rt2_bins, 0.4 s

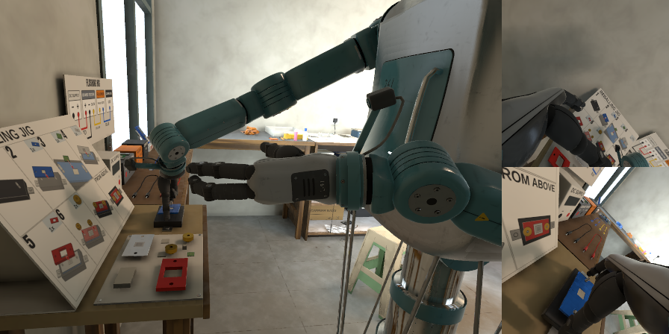R 558 -265 34, -1 -2 -100, 13 -99 2, 71, tips 16 -13 123, 15 104 124, 6 44 74. L 382 103 257, 60 -80 -1, -78 -59 21, 96, tips 15 12 123, 21 -106 124, 4 -106 125. Camera 375 491 347, -4 -97 -25, -100 3 6

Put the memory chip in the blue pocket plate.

0 128 128 136 128 128 128 67 128 128 128 128 128 128 128 128 128 128 128 128 128 128 128 0 128 128 128 128 128 128 128 128 128
